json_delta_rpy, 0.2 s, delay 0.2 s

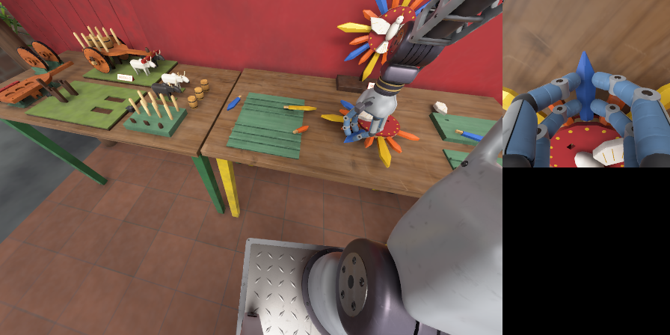R 753 -113 900, -3 0 -100, 80 60 -2, 12, tips 19 -13 145, 18 15 145, -18 13 146, -18 -14 146. Base. Camera 306 197 1299, 56 6 -83, 10 -100 0

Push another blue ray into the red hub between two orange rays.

{"arm": {"position": {"x": 1.4, "y": -1.0, "z": -0.1}, "grip": 0.00}}
